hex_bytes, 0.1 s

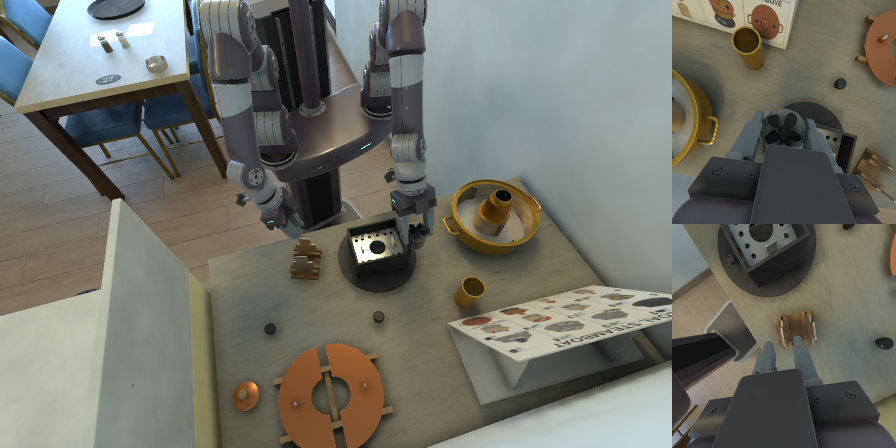R -143 728 479, 34 94 -4, -8 -1 -100, 28. L 166 712 446, 16 88 -44, -95 1 -32, 57. Base. Camera 877, -4 83 56, 100 5 0

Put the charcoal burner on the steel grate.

800800800800800800B4A77F8E57E47EA7FC82A80D800800800
